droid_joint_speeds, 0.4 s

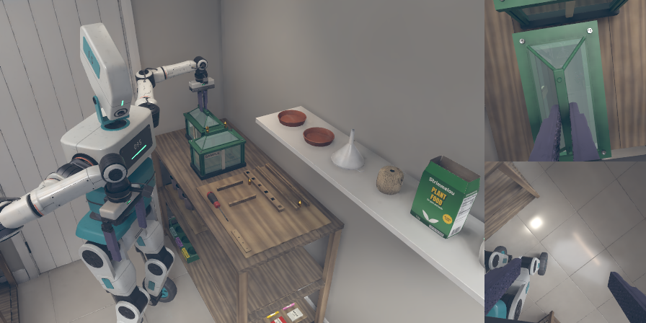R joints 159 73 -130 119 -62 105 -137, 320 -349 342, 0 0 -100, 0 -100 0, 128. L joints 78 126 -77 78 -84 95 -89, 79 735 226, 0 0 -100, -67 -74 0, 13. Torso joints 395. Base. Camera 888 -999 1159, -26 79 -56, 95 32 0

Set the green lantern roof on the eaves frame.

[0.00, -0.01, 0.00, 0.00, 0.00, 0.00, 0.00, 0.00, 0.01, 0.00, -0.06, 0.00, 0.00, -0.05, 0.00, 1.00, 0.000, 0.000, 0.000, 0.000]
